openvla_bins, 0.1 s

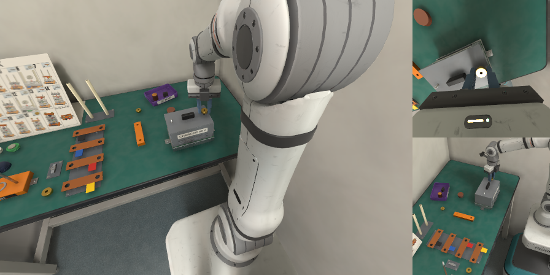R -7 -108 645, 0 63 77, 100 -3 2, 25. Camera 555, 0 -64 -77

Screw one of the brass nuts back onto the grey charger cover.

128 129 129 128 128 128 1
